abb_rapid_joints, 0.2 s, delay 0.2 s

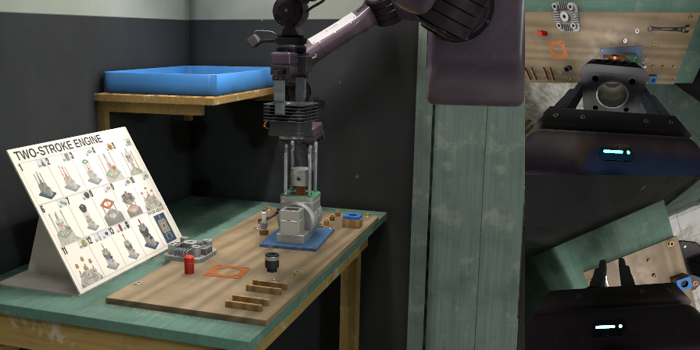R joints 100 40 -134 76 -69 6 -126, 516 -401 134, -9 -28 -96, -95 31 0, 22. L joints 119 1 -110 89 -71 29 -8, 452 -53 320, -1 1 -100, -10 -100 -1, 100. Torso joints 809. Base. Camera -92 1596 475, 34 -92 -17, -94 -35 0
T_ROB_R: MoveAbsJ [100.3,40.0,-134.0,76.2,-69.3,5.9,-126.5], vmax, fine, tool0;
T_ROB_R: g_MoveTo 22.0;
T_ROB_L: MoveAbsJ [119.2,1.2,-110.4,89.4,-71.0,29.3,-7.8], vmax, fine, tool0;
T_ROB_L: g_MoveTo 99.8;
Set_torso [809.1];
Set_base [0.0,0.0,0.0];

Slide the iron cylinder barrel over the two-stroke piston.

T_ROB_R: MoveAbsJ [100.4,40.0,-133.9,76.5,-69.4,5.8,-126.2], vmax, fine, tool0;
T_ROB_L: MoveAbsJ [117.6,-7.5,-108.5,81.5,-71.9,30.1,1.8], vmax, fine, tool0;
T_ROB_L: g_MoveTo 87.8;
Set_base [-0.1,0.1,0.0];
